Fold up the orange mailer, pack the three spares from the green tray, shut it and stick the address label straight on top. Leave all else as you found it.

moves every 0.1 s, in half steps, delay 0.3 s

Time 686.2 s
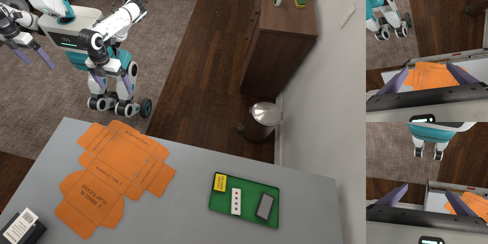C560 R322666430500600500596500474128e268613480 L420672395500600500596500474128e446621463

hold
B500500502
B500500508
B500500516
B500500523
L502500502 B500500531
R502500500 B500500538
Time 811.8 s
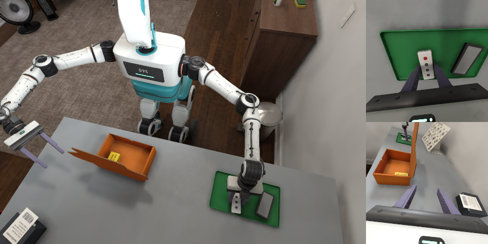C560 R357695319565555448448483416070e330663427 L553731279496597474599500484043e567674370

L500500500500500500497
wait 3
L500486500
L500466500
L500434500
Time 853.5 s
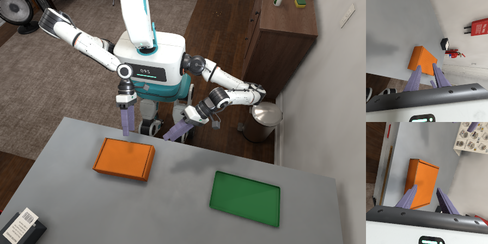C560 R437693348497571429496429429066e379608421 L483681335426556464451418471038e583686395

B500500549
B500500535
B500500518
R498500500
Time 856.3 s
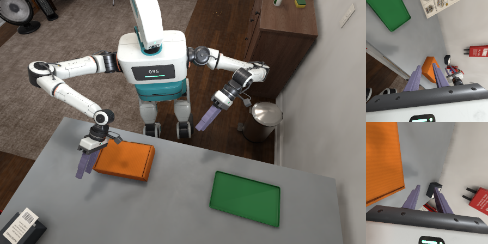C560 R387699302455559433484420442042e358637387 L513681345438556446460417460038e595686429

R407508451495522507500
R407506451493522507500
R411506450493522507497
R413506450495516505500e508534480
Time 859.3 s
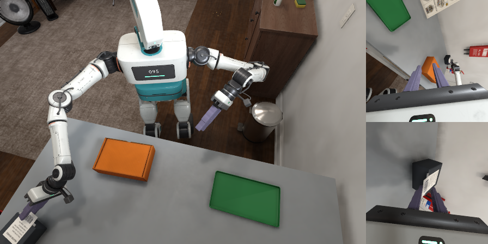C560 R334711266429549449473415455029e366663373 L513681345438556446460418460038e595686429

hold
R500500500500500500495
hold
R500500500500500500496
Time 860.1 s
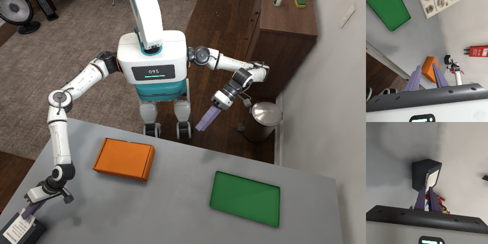C560 R334711266429549449473415455010e366663373 L513681345438556446460418460038e595686429

hold
hold
hold
hold
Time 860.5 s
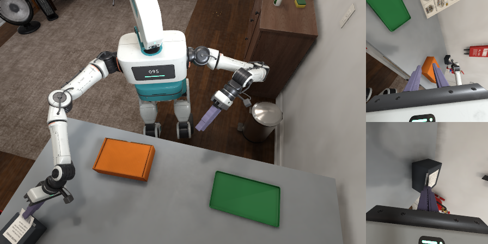C560 R334711266429549449474414455000e366663373 L513681345438556446460418460038e595686429

hold
R500502502
hold
R500502502500500500500
hold
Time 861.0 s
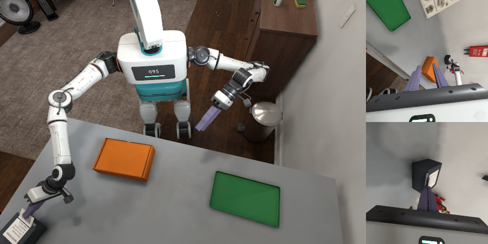C560 R334711266429549448474414455000e366663373 L513681345438556446460418460038e595686429

hold
R498476498
R495450495
R494434491
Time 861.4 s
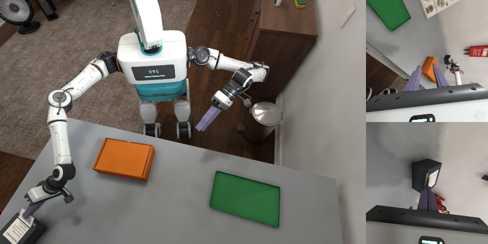C560 R334711266429548448474414456000e366663373 L513681345438556446460418460038e595686429

R496438489
R494438491
R497442496
R500464498
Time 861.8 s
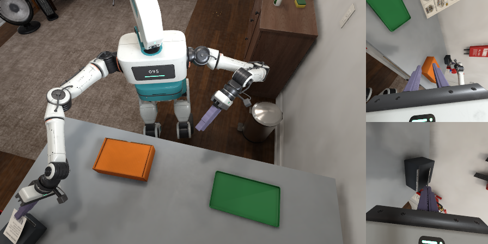C560 R333701265429549448474414456000e366660373 L513681345438556446460418460038e595686429

R500488500
R500500500
hold
R505500503 L496500499500502500496
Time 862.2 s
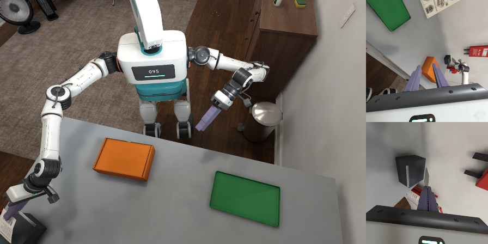C560 R333691264430549448474414455000e368656373 L513681345438556446460417460038e595686429

R534498526500496500500 L474504491498508498500
R567496550500492500500 L450508483497514496492
R581494562500492500500 L439510481497518494500
R584496563500492500500e473466530 L439510481495518495497
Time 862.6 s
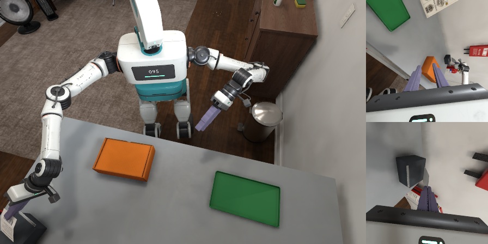C560 R334691265429549448474414455000e368656373 L512681345437556446460417461038e595686428

R584496563500492500500 L441510479495518495500
R584496563502492500500 L439510481495518495496
R584496563502492498500 L439510481495518495500
R584496563502492498500 L441510481495518495496
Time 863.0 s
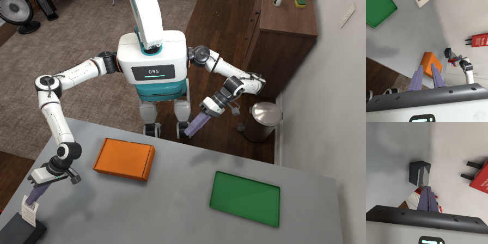C560 R352690278433548443478414454000e360649380 L499683341432557454452418469027e588691414

R584496563502492500500 L439510481495518495500
R586498563502490500500 L439510479495518495496
R586500563500490500500 L441510481495518495500
R584502563500492500500e527478493 L441510481495518495496
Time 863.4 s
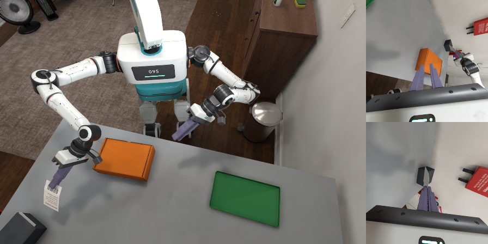C560 R370689292437548439480414453000e357645383 L486685336429559462445419479019e579694401

R586502563502492500500 L441510481495518497500
R586504563502492500500 L441510481495516497500
R586506563502492500500e549474489 L441508481495516495500
R586506563502492500500e560458494 L441508481495518495496
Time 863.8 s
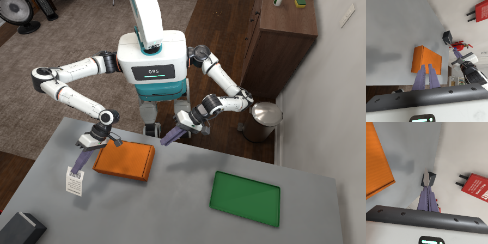C560 R388689305442548434484414452000e361641383 L473688332426561470439421490011e569694390

R586504563500492500500e572444504 L441510481495518495500
R584504563500490500500e582440511 L441512481495518497495
R584504563502490500500e585442516 L441510481495518497500
R577504558502492500500e581454517 L446508482495516495500
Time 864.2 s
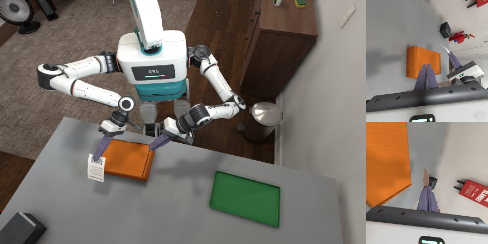C560 R407690319447548431487414450000e371634381 L460690328425563479436423501004e558693382

R548504536e549478511 L465504488495508497500
R517502513 L489502496498502500500
hold
hold
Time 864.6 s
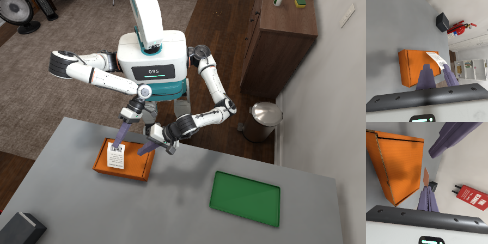C560 R424691332451548427491414450000e389622384 L448692324425565486434426512000e546690375

hold
hold
R500500498
hold
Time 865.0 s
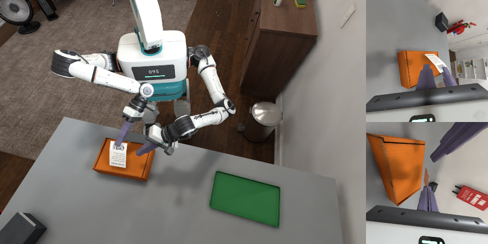C560 R424691333451548427491414449000e391622385 L447692324425564486434426512000e545690375

R500500498
hold
hold
R501522504
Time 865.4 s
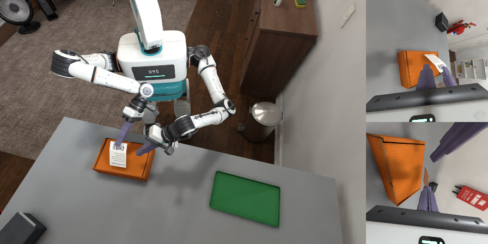C560 R424691333451548427491414449000e391622384 L447692324425564486434426512000e545690375

R502544510
R502548512
R502538512 L494502499
R503532514 L463514499
R503532516 L433530499
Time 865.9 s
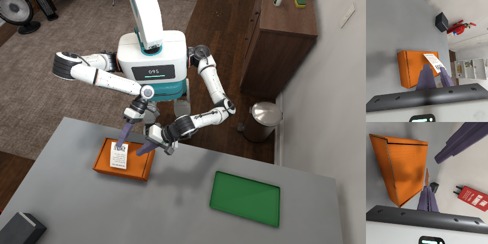C560 R424695333451548427491414449000e393624383 L447692324425564486434426512000e545690375

R503534514 L420540499
R502532512 L423546503
R502534510 L437558512
R501532506 L455564519
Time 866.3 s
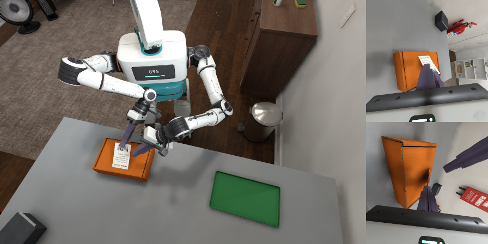C560 R425703336451548427491414449000e397627379 L440695323425564486434426512000e540691374

R501520504 L476552513
L491532506
L500522502
L502520500
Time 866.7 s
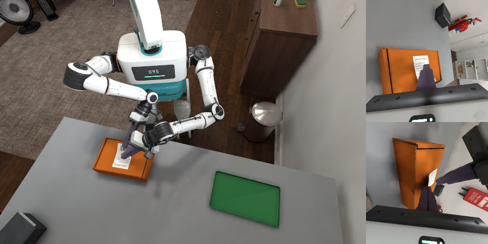C560 R425710338451548427491414449000e400631377 L426707326425564486434426512000e532697374

hold
L502514500
hold
hold
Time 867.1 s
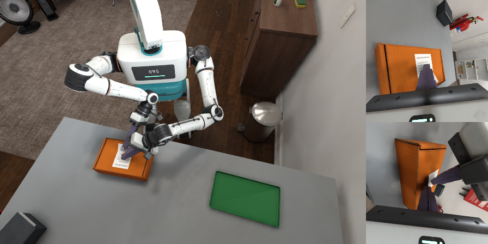C560 R425711339451548427491414449000e401632376 L425712326424563486435425513000e532700375

R500498500500500500515
R500496500
hold
R500494500
R500492500
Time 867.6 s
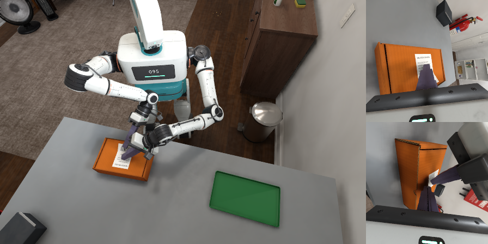C560 R425711339451549428491415449000e400632376 L425712326424563486435425513000e532701375

R501498506500500500500e507492505
R506496519e521480512
R506498533e530472521
R508496543e530476521
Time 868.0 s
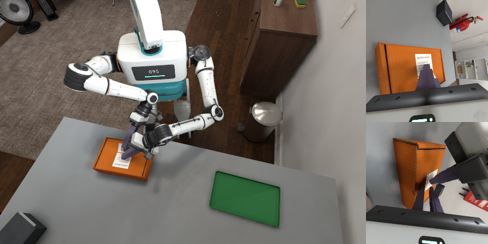C560 R425710338451549427491414449015e400631377 L425713327424563486435425513000e532701375

R509494545500500500507e531474523 L501508496
R510478551e533456543 L500492488
R511460559500500500515e525446554 L498476478
R510450563e518442564 L494482469500500498500
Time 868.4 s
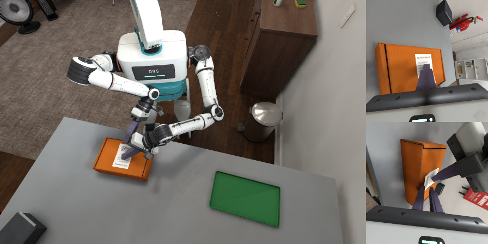C560 R427709345451548427491414449015e406626380 L425713327424563486435425513000e532701375

R509454559e513450559 L493502465
R507472537502502500500e506474533 L495518476
L500522490
hold
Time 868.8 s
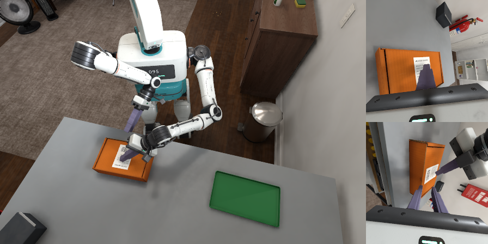C560 R429702358452548427491414450030e411616391 L424710322425564486434426512000e529697373

L501506504
L503492518
R500500500 L507478535
L510478553e533498504
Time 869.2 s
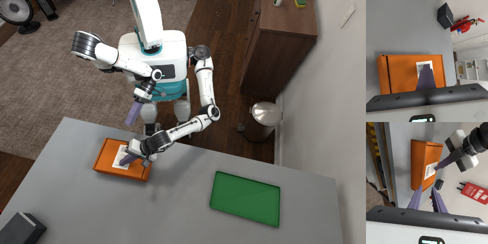C560 R430698362451549427490414449030e412612396 L424712319424564486435425513000e528697373

L515490566
L515506566
L511514559
L507520535
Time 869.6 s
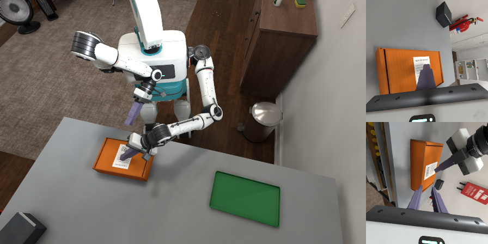C560 R430698362451549428490414449030e412612396 L425709326425564486434426513000e532697374

L502522512
hold
L500506500500502500500
hold
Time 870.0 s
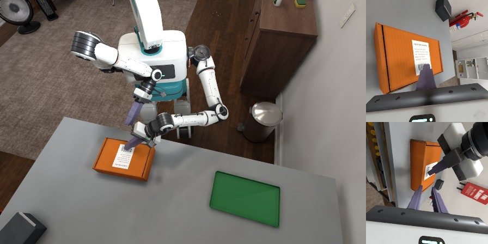C560 R430698362451549428490414449030e412612396 L427711338425564486434426513000e539702377

hold
L506464501
L517424505502500500513
L537410511500500500500
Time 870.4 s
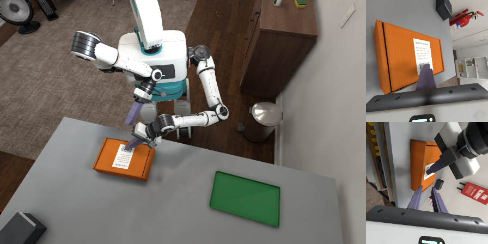C560 R430698362451549428490414449030e412612396 L427713338424564486435425513000e539703377

L556422516500500500530
L564428516
L560434517
L537460511
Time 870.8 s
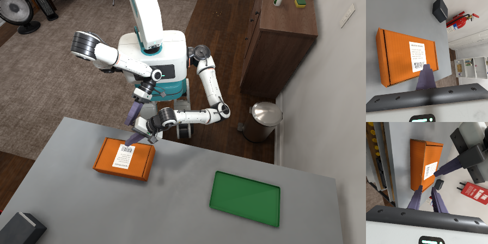C560 R430698362451549428490414449030e412612396 L432700340425564486434426513001e541696375

L511486504
hold
hold
hold
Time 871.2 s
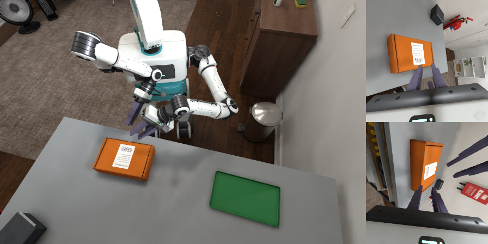C560 R430698362451549427490414449030e412612396 L443687343424564486435425513030e548690376

hold
hold
L500502498
hold
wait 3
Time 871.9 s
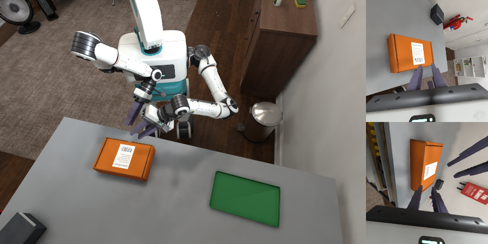C560 R430698362451549428490414449030e412612396 L443687343424564487435425513030e548690376

hold
hold
hold
hold
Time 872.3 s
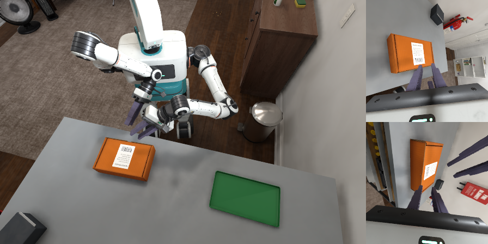C560 R430698362451549428490414449030e412612396 L443687343424564487435425513030e548690376

hold
hold
hold
hold
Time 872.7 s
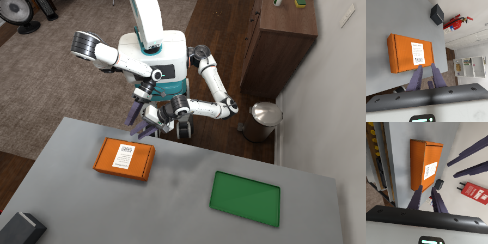C560 R430698362451549428490414449030e412612396 L443687343424564487435425513030e548690376

done
